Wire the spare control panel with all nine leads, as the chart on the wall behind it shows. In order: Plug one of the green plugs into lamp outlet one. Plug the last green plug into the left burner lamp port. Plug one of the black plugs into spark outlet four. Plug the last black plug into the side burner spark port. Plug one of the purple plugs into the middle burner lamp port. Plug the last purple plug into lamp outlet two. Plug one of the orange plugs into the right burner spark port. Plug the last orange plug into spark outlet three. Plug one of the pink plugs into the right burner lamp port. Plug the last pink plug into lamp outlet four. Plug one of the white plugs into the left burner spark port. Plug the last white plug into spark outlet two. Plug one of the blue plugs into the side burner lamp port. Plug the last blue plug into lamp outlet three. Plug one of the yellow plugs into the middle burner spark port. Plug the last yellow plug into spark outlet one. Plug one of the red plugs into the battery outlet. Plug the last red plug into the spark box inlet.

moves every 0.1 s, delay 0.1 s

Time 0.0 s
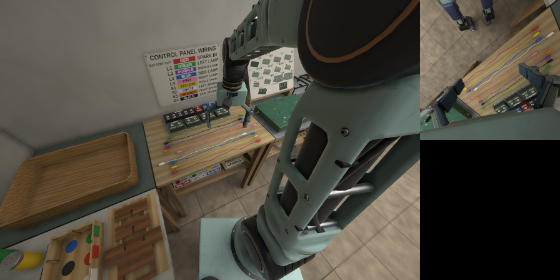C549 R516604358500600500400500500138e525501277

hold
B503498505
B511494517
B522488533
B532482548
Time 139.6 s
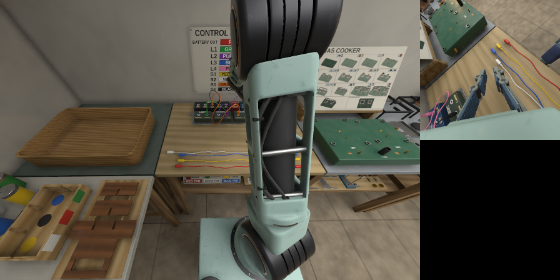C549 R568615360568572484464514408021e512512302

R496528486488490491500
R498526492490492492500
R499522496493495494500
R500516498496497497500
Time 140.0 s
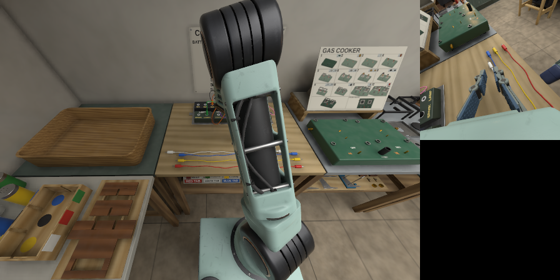C549 R567626354579559483477502403021e504519310

R500508499
hold
hold
hold
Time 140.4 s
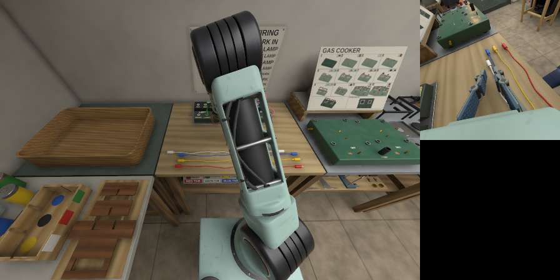C549 R567629354580557483479500402021e503521311

R509502499500497500500
R519504497500493500500
R528505494500489500500
R531506493500487501500
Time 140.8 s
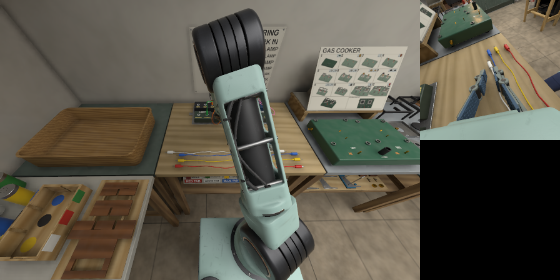C549 R572631353581557488486500401021e505519309

R523511494500489501500
R512514496500493500500e493505503
R504512499
R501508500
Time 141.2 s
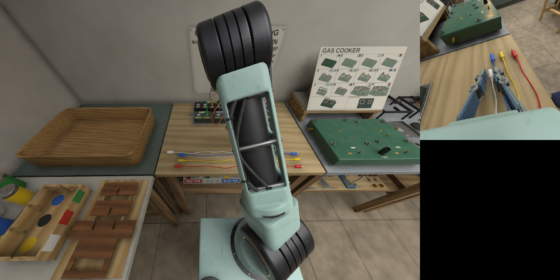C549 R581635350582558500500499400021e504520310

R500505501
hold
hold
R500504501501500501479
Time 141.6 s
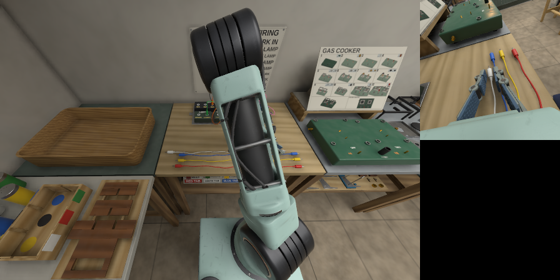C549 R581636350582557499500499400021e504520311

hold
hold
R500504503
hold
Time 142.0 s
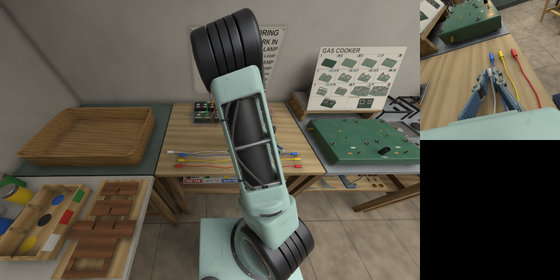C549 R581636350582557499499499400012e504520311

hold
R499498504501500502500
R498487504503501504500
R493475505506505506500
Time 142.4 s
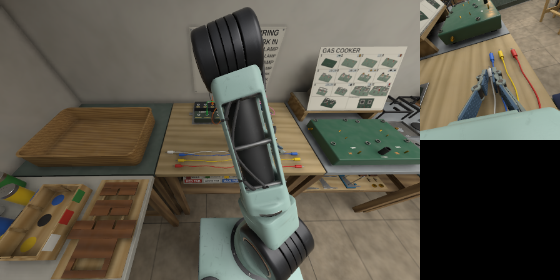C549 R580635350581558500499500400012e506518308

R485468507508509508500
R477472513509510509500
R470479517510511510500
R467484519510511510500
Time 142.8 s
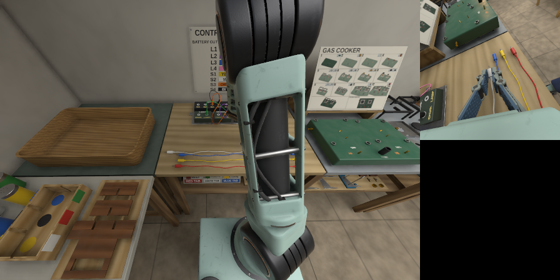C549 R573623355573568498486512402012e513510297

R465486520510511511500
R465487520510510511500
R465486520510510511500
R464486520511511511500
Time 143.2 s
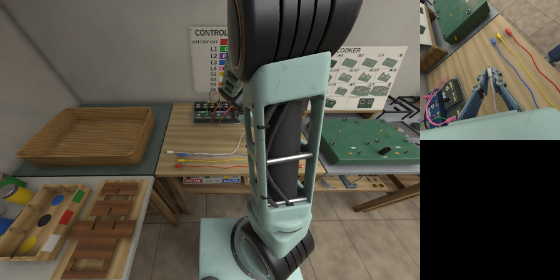C549 R558617364562579499468524408012e514508294

R466487519510511510500
R465487520510510511500
R465487519510510511500
R466486520511510511500
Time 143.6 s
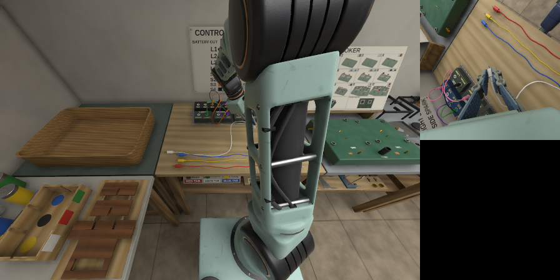C549 R543611372549587503450531419012e514507293

R466486520511510511500
R465486520511511511500
R466487519510510510500
R465487520510510511500
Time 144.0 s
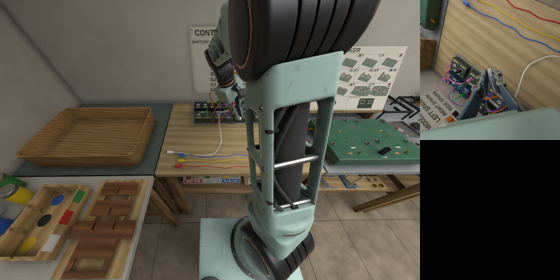C549 R527605381535593511432534434012e514507292

R465487520511510511500
R465488520511510511500
R464490520510510511500
R464491521510510511500
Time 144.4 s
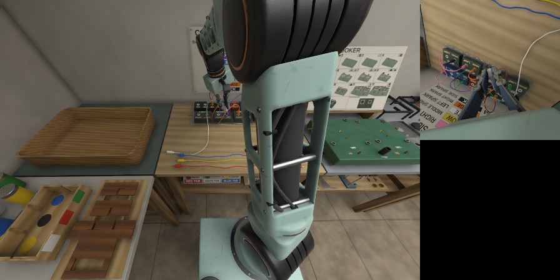C549 R512599390523595522418531452012e512508293

R464493521511510510500
R463495521511511511500
R464497521511510511500e488503501
R465502521511510511500
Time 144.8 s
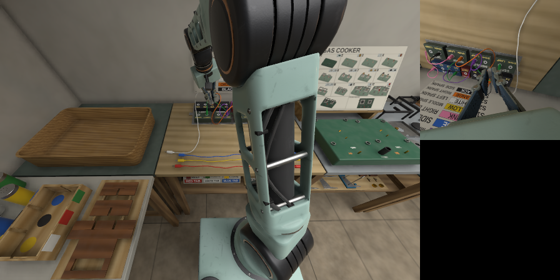C549 R496597400513593533407523470012e508509294

R467510519511510511500
R473522515511510511500
R483532510511510511500
R492537504510510510500
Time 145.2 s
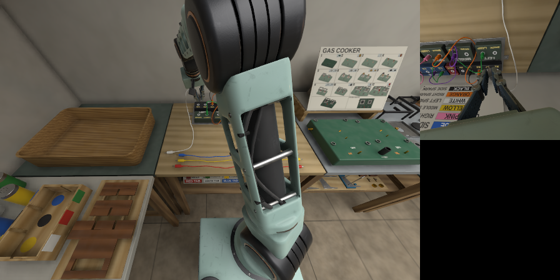C549 R483603407505588547401512488012e502512295

R498536501509509509500
R500531500507506507500
R501522500504503504500
R501513500
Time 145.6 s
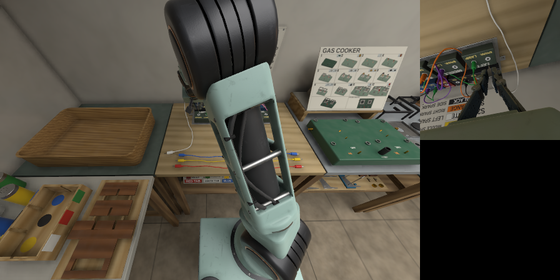C549 R482617408501582557400501500012e498513296

R500507499500501500500
hold
hold
hold
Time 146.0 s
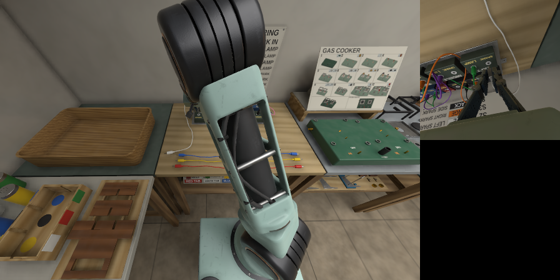C549 R482620408501582557400500502012e497514296

R500504500
R500508499501500500500
R500509499
R500506500
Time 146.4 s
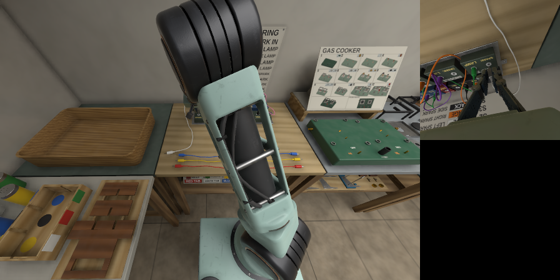C549 R482622408501582558400500502012e496515297

R501505500
R500506500
hold
hold
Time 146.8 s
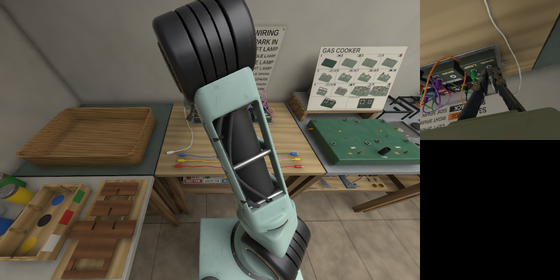C549 R482624408501581558400500502012e495516297

hold
R500507500
R500512500498499500500
R500514499
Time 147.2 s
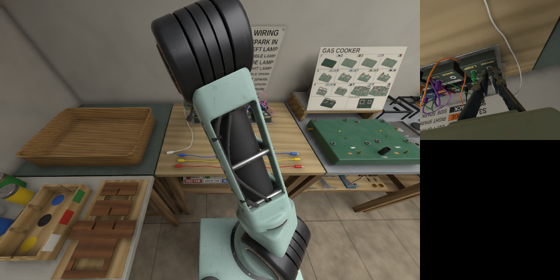C549 R482625409501581558400500501012e495516298

R500516498497500500500
R500516498
R500511498
R500505499498500500500
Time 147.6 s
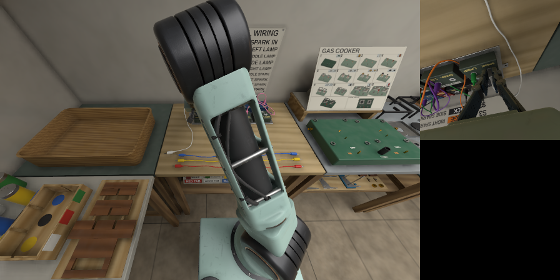C549 R482626409500581559400499501012e495516299

R500500499499500500500
R500498499
hold
R500500500
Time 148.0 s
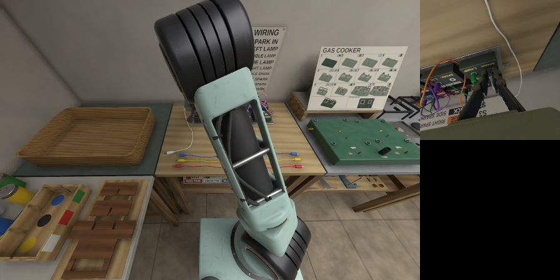C549 R482626408500582558400500501012e496516298

R500501500
R500502500
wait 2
R500502499500500500510
R500502500500500500509
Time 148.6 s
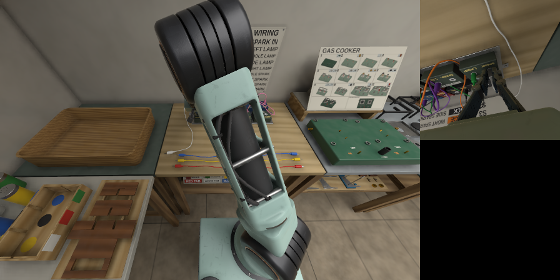C549 R482626408500581558400499501012e495516299

hold
hold
R500495502
R500486506
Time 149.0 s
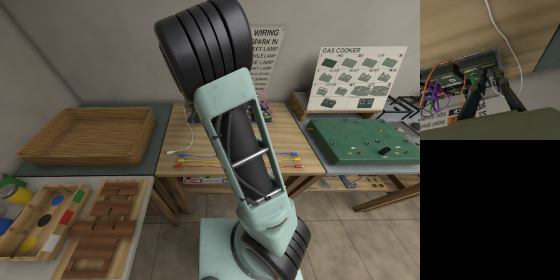C549 R482627408500581558400500501021e496516299

R500477503498501501500
R500471492496503502500
R500470484493506505500
R500475483490508508500
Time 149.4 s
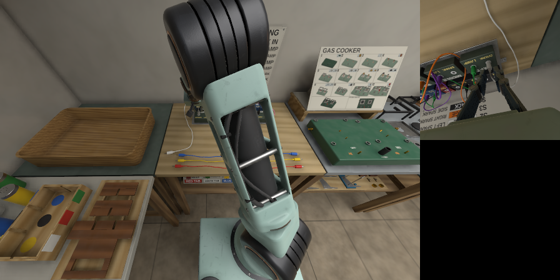C549 R482616407500584555400497504021e501512294

R500478485488509510500
R500479486487510510500
R499479485487510510500
R499481484487509510500
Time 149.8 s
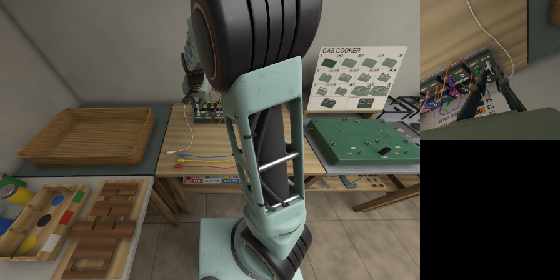C549 R482606400494591540403485520021e508509293

R497484482487510510500
R495489480487510510500
R492496477486510510500
R491502477487510510500
